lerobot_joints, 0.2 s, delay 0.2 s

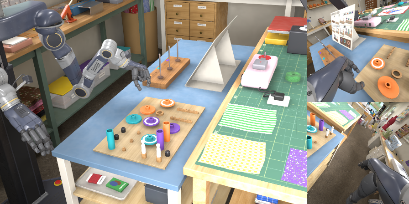R joints 43 49 -34 118 35 -115 18, 457 -258 173, 0 0 -100, 100 0 0, 96, tips 15 -12 123, 21 106 124, 4 106 125, -13 107 122, -28 104 102. L joints 57 24 -42 121 -6 -103 61, 443 376 87, 32 -12 -94, -36 -93 0, 17, tips 15 -24 125, 15 -70 126, 6 -43 74, -10 -40 66, -21 -39 60. Torso joints 528. Base. Camera 1282 -827 808, -48 73 -48, 85 53 -5
{"right_j1.pos": 43.0, "right_j2.pos": 48.6, "right_j3.pos": -34.3, "right_j4.pos": 118.1, "right_j5.pos": 34.5, "right_j6.pos": -115.1, "right_j7.pos": 17.8, "right_grip.pos": 100, "right_thumb_x.pos": 15.0, "right_thumb_y.pos": -11.9, "right_thumb_z.pos": 123.1, "right_index_x.pos": 21.1, "right_index_y.pos": 105.6, "right_index_z.pos": 124.2, "right_middle_x.pos": 4.0, "right_middle_y.pos": 106.2, "right_middle_z.pos": 125.3, "right_ring_x.pos": -12.5, "right_ring_y.pos": 106.7, "right_ring_z.pos": 121.6, "right_little_x.pos": -28.2, "right_little_y.pos": 104.4, "right_little_z.pos": 102.2, "left_j1.pos": 56.6, "left_j2.pos": 23.8, "left_j3.pos": -42.0, "left_j4.pos": 120.6, "left_j5.pos": -5.6, "left_j6.pos": -102.6, "left_j7.pos": 60.7, "left_grip.pos": 18, "left_thumb_x.pos": 15.0, "left_thumb_y.pos": -24.0, "left_thumb_z.pos": 125.0, "left_index_x.pos": 15.4, "left_index_y.pos": -69.8, "left_index_z.pos": 125.6, "left_middle_x.pos": 6.4, "left_middle_y.pos": -43.0, "left_middle_z.pos": 74.3, "left_ring_x.pos": -9.8, "left_ring_y.pos": -40.3, "left_ring_z.pos": 66.4, "left_little_x.pos": -21.4, "left_little_y.pos": -39.3, "left_little_z.pos": 59.6, "t1.pos": 527.8, "forward.pos": 0.0, "left.pos": 0.0, "turn_left.pos": 0.0}

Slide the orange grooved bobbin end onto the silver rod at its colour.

{"right_j1.pos": 43.0, "right_j2.pos": 48.8, "right_j3.pos": -34.2, "right_j4.pos": 118.2, "right_j5.pos": 34.7, "right_j6.pos": -115.3, "right_j7.pos": 17.9, "right_grip.pos": 100, "right_thumb_x.pos": 14.9, "right_thumb_y.pos": -11.9, "right_thumb_z.pos": 123.1, "right_index_x.pos": 21.1, "right_index_y.pos": 105.6, "right_index_z.pos": 124.3, "right_middle_x.pos": 3.9, "right_middle_y.pos": 106.2, "right_middle_z.pos": 125.3, "right_ring_x.pos": -12.6, "right_ring_y.pos": 106.7, "right_ring_z.pos": 121.6, "right_little_x.pos": -28.2, "right_little_y.pos": 104.3, "right_little_z.pos": 102.2, "left_j1.pos": 44.4, "left_j2.pos": 27.6, "left_j3.pos": -46.5, "left_j4.pos": 112.4, "left_j5.pos": -9.2, "left_j6.pos": -101.8, "left_j7.pos": 73.3, "left_grip.pos": 17, "left_thumb_x.pos": 15.0, "left_thumb_y.pos": -24.0, "left_thumb_z.pos": 125.1, "left_index_x.pos": 15.2, "left_index_y.pos": -68.6, "left_index_z.pos": 125.2, "left_middle_x.pos": 6.3, "left_middle_y.pos": -43.3, "left_middle_z.pos": 74.4, "left_ring_x.pos": -10.0, "left_ring_y.pos": -40.5, "left_ring_z.pos": 66.4, "left_little_x.pos": -21.1, "left_little_y.pos": -39.6, "left_little_z.pos": 58.9, "t1.pos": 527.0, "forward.pos": 0.0, "left.pos": 0.0, "turn_left.pos": 0.0}
